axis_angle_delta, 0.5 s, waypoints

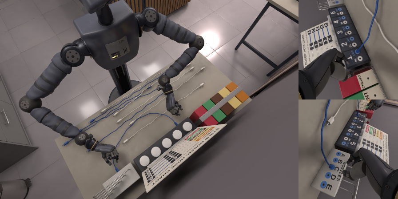R 590 -335 978, 87 -15 -46, 16 99 -1, 13, tips 16 27 125, 15 66 125, 6 43 74, -10 40 66, -21 39 60. L 543 164 978, 74 48 -48, -54 84 1, 12, tips 15 -28 124, 16 -67 125, 6 -43 74, -10 -41 65, -21 -39 59. Base. Camera 718 -151 1937, -34 18 -92, 52 85 -2

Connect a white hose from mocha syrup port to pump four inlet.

right position: -4.5 5.1 1.3; rotation: -0.20 -0.33 -0.92 33.2; gripper: 1.3; thumb: 0.0 0.0 0.0; index: 0.0 0.0 0.0; middle: 0.0 0.0 0.0; ring: 0.0 0.0 0.0; little: 0.1 0.0 -0.1
left position: -5.3 13.1 1.3; rotation: 0.07 -0.01 1.00 31.2; gripper: 1.2; thumb: 0.0 0.0 0.0; index: 0.0 0.0 0.0; middle: 0.0 0.0 0.0; ring: 0.0 0.1 0.1; little: 0.0 0.0 0.0
